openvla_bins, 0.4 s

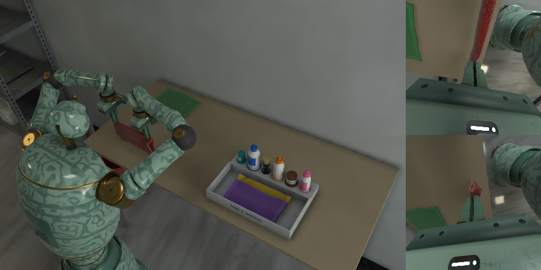R -240 -2 1689, 8 71 70, -58 60 -55, 5. L -401 -74 1783, 7 71 70, -59 60 -55, 4. Base. Camera 1379, -8 -71 -70

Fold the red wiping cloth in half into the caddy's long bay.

128 128 128 128 128 128 15 128 128 128 128 128 128 0 122 50 128
